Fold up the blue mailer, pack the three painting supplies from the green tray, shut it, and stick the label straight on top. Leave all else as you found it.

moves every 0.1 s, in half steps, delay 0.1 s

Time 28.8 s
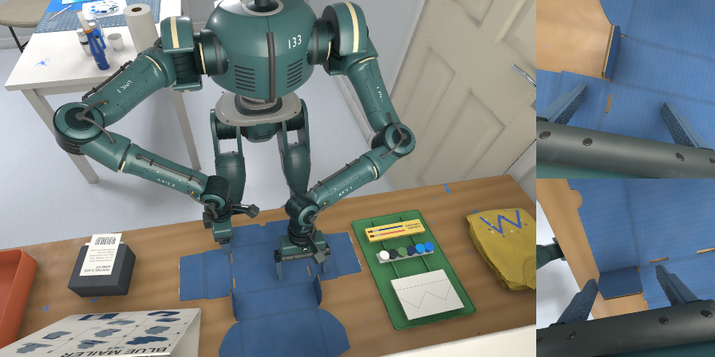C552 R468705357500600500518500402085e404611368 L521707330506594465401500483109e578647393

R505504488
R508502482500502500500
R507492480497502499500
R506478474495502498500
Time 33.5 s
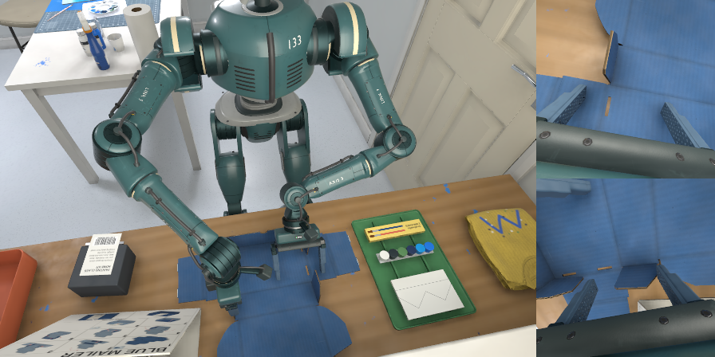C552 R475698317500600503521503402087e423615361 L520706329510576436401500484110e581651396

R492490543508500502500
R491500546
R491508551507500501500
R490516551505500502500
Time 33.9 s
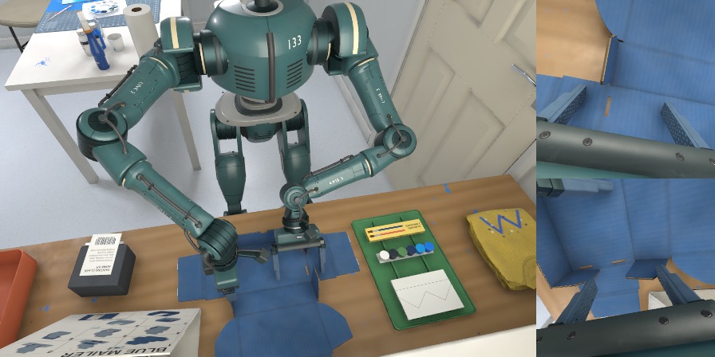C552 R474693322499600503521503402087e418609362 L520706329510576436401500484110e581650396

R490526551503502501500
R489534547503504501488
R491538537503502501500
R492540523503500501482
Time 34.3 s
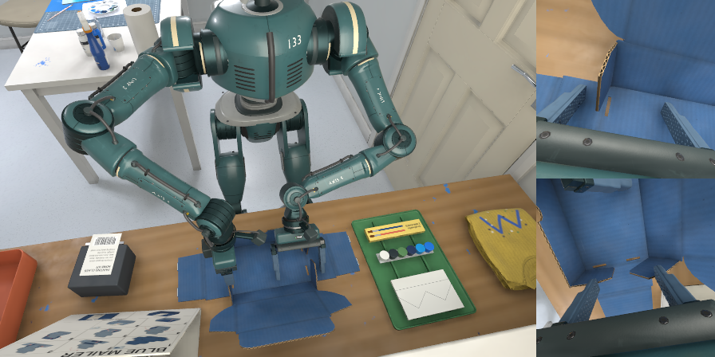C552 R473693332501600496519496402076e411607364 L520706329511576436401500484110e581650396

R492538511504500500500
R494534506505502502500
hold
R497530502508500502500
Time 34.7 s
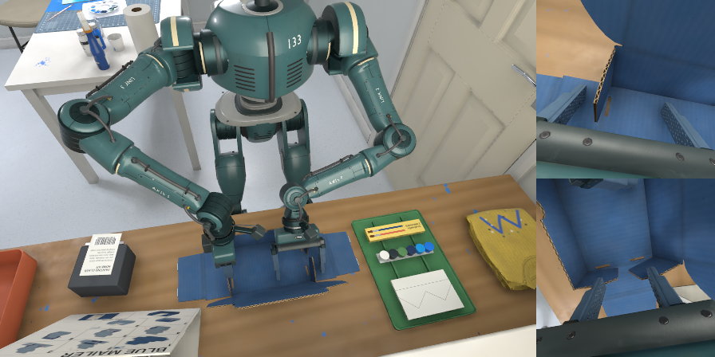C552 R472694333501600492519492402062e409607365 L520706329511576436401500484110e581650396

hold
hold
R498514488509500500523
R500496470
R503484460510502501500
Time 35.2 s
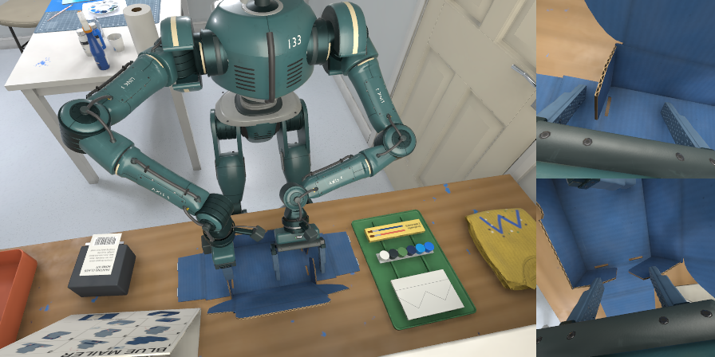C552 R472693331501600493519493402072e409607365 L520706329511576436401500484110e581650396

R505474460510502501500
R507472455507502501500e529488491
R507480450e533492489
R508494448503500501500
